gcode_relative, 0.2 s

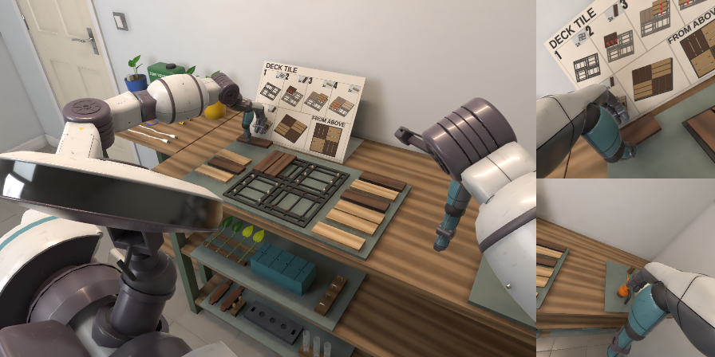R 645 -265 276, 0 0 -100, 97 -26 0, 119, tips 21 -14 152, 30 130 154, 6 130 155. L 923 592 53, 1 0 -100, -98 -19 -1, 50, tips 21 -23 153, 30 -93 155, 6 -93 154. Base. Camera 56 -382 753, 56 59 -57, 70 -72 -6

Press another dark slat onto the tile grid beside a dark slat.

T2 G91 G1 X-3.0 Y-0.6 Z-6.8 A0.3 B0.0 C0.9 S49.5
